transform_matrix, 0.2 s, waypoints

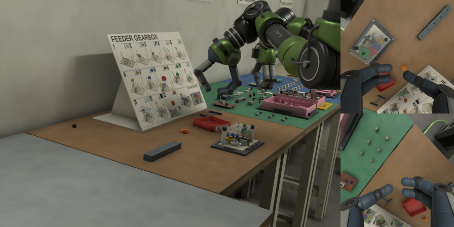R 403 -288 118, 0 0 -100, -71 71 0, 15, tips 0 -16 130, 12 15 131, -12 15 130. L 430 23 140, 13 5 -99, 78 61 14, 20, tips 0 19 130, 12 -17 131, -12 -18 131. Base. Camera -87 1169 391, 48 -84 -25, -86 -51 9
right matrix: -0.705 -0.709 0.000 0.403 -0.709 0.705 -0.004 -0.288 0.003 -0.003 -1.000 0.118; gripper: 0.015; thumb: 0.000 -0.016 0.130; index: 0.012 0.015 0.131; middle: -0.012 0.015 0.130
left matrix: -0.610 0.781 0.134 0.430 0.791 0.609 0.054 0.023 -0.040 0.139 -0.989 0.140; gripper: 0.020; thumb: 0.000 0.019 0.130; index: 0.012 -0.017 0.131; middle: -0.012 -0.018 0.131
base: 0.000 0.000 0.000

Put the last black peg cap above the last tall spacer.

right matrix: -0.698 -0.716 0.008 0.403 -0.716 0.698 -0.012 -0.288 0.002 -0.014 -1.000 0.118; gripper: 0.016; thumb: 0.000 -0.017 0.130; index: 0.012 0.014 0.131
left matrix: -0.688 0.717 0.117 0.531 0.722 0.692 0.004 0.076 -0.078 0.087 -0.993 0.170; index: 0.012 -0.018 0.131
base: -0.001 0.000 0.000
